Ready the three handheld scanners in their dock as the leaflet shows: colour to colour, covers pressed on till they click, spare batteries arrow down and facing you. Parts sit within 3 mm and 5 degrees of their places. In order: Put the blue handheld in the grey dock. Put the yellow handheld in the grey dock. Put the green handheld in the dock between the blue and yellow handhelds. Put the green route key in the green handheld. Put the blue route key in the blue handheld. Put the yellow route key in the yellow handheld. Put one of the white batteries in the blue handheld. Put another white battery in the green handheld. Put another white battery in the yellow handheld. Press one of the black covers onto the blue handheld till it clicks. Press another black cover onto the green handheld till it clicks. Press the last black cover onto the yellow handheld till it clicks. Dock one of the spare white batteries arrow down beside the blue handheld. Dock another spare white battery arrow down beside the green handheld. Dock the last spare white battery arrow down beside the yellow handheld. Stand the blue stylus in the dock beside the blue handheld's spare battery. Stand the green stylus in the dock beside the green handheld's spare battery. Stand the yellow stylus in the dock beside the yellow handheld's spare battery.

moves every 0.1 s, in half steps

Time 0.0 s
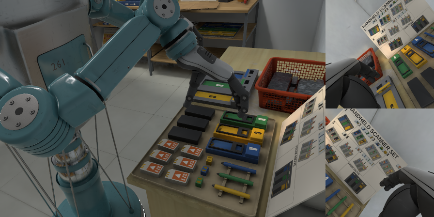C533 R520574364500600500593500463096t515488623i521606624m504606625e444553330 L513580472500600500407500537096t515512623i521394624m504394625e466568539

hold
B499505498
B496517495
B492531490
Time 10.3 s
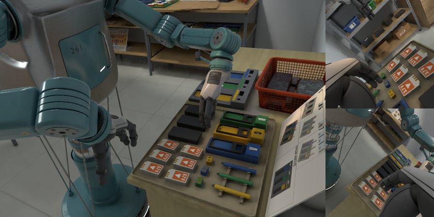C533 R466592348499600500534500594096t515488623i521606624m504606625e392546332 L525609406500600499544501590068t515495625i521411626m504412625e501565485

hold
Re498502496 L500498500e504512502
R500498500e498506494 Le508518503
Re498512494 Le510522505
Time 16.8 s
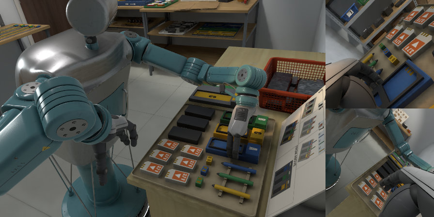C533 R466592348499600500534500594096t515488623i521606624m504606625e403583322 L544636396500600501543499590052t515487624i521421625m504420625e524605476

hold
hold
L500474500
L500446504
L498432528
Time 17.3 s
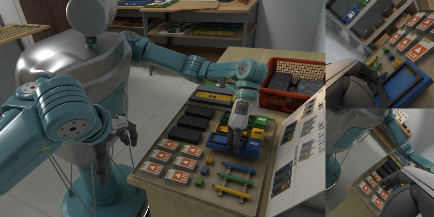C533 R466592348499600500534500594096t515488623i521606624m504606625e403583322 L544629397500600500543499590052t515487624i521421625m504420625e524603476

L496438558
L494462586
L490486604
L488498611500502502500
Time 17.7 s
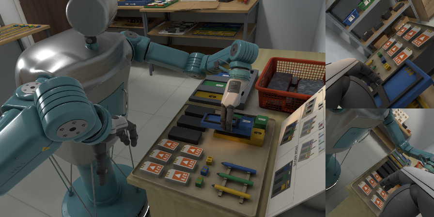C533 R466592348499600500534500594096t515488623i521606624m504606625e403583322 L542622413501600500543499590052t515487624i521421625m504420625e528605490

L488500613e504526603
L489502616
L493502616
L500500614
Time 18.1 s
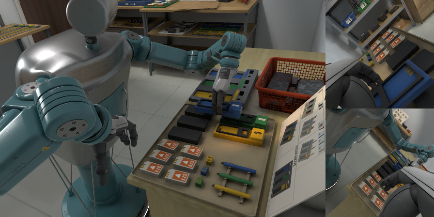C533 R466592348499600500534500594096t515488623i521606624m504606625e403583322 L540622440501600500544500590052t515487624i521421625m504420625e528611512

L508500613502502502500
L518500612
L524500612
L532500611
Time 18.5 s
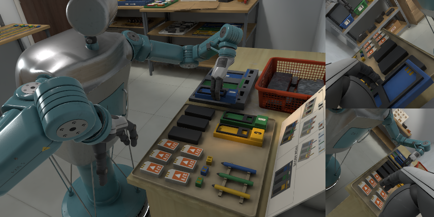C533 R466592348499600500534500594096t515488623i521606624m504606625e403583322 L543622461500600500544500590052t515487624i521421625m504420625e523610531

L536500607e476472574
L538500605e477460572
L540498607502502500500
L540498607
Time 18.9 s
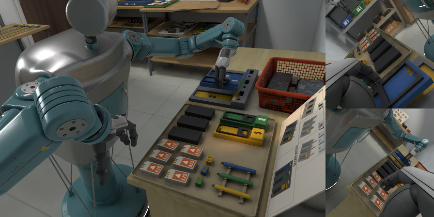C533 R466592348499600500534500594096t515488623i521606624m504606625e403583322 L553622487500600500545500589052t515487624i521421625m504420625e518604546

L540500605e481468543
L538500605e483462539
L540498605e488468527
L540498605e495468518
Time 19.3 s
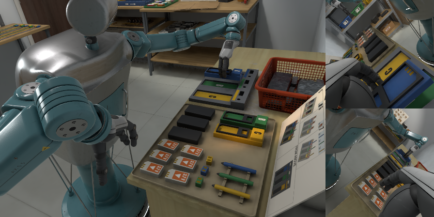C533 R466592348499600500534500594096t515488623i521606624m504606625e403583322 L561622509500600500545500589052t515487624i521421625m504420625e515597553

L540500605e499470508
L538506603e508472499
L537516595502502498500e513478489
L525534564e509486493
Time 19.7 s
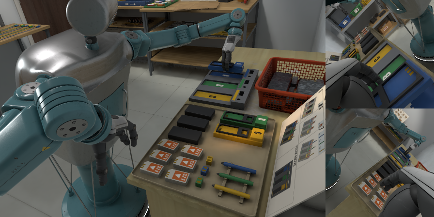C533 R466592348499600500534500594096t515488623i521606624m504606625e403583322 L569625530500600500546500589052t515488624i521421625m504420625e516591554

L512546531e502500498
L505534512
hold
L500500498
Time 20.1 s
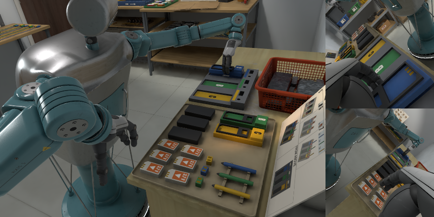C533 R466592348499600500534500594096t515488623i521606624m504606625e403583322 L570631533500600501546499589052t515488624i521421625m504420625e516592553

hold
hold
L500502498
L498506498500500498500
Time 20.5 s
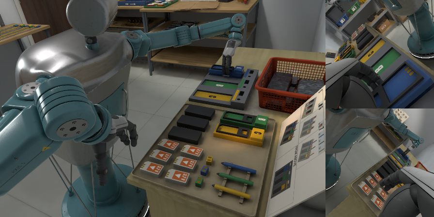C533 R466592348499600500534500594096t515488623i521606624m504606625e403583322 L570631533500600501546499589052t515488624i521421625m504420625e516592553

L498512500
L498516502
L500514500
L500510500
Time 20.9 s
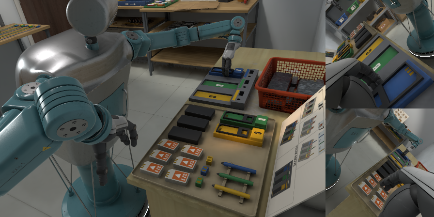C533 R466592348499600500534500594096t515488623i521606624m504606625e403583322 L570634533501600501546499589052t515488624i521421625m504420625e515593554

L500506500
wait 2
L500502500t502475495i500516497m501509498
Lt500491499i500506499m500503499
L500504500t500501500i500499500m500499500
Lt500501500i500498500
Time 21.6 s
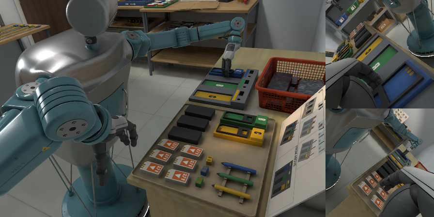C533 R466592348499600500534500594096t515488623i521606624m504606625e403583322 L570635533501600501546499589053t515489624i521421625m504420625e515593554

L500502500t500501500i500498500m500498500
Lt500501500i500497500m500497500
L500500500t500505500i500494500m500494500
L500492500t500508500i500490500m500490500
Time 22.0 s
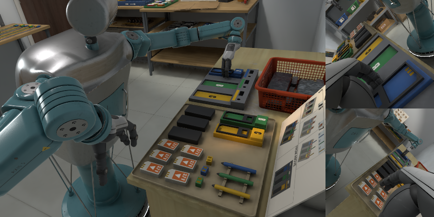C533 R466592348499600500534500594096t515488623i521606624m504606625e403583322 L570635533501600501546499589063t515493624i521416625m504415625e515593554

L500470500t500505500i500490500m500490500
L498450494t500501500i500497500m500497500
L492446467i500501500m500502500
L483454437i500503500
